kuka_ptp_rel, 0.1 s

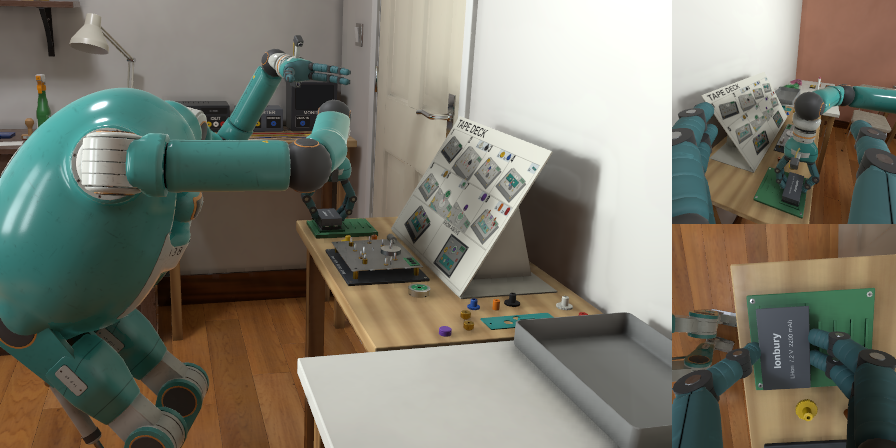R joints 120 17 -66 83 -90 85 -106, 426 191 44, -6 24 -97, 96 29 1, 43, tips 0 -29 145, 12 30 147, -12 30 147. L joints 20 66 67 121 -49 69 -110, 384 331 334, 56 -82 -7, -83 -56 0, 126, tips 0 75 145, 12 -74 147, -12 -74 147. Torso joints 332. Base. Camera 559 -1423 497, -7 96 -28, 100 8 2

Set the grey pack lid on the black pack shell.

R: PTP_REL {A1 0.01, A2 -0.15, A3 -0.05, A4 -0.32, A5 0.13, A6 0.14, A7 -0.14}
R: GRIP(27.8)
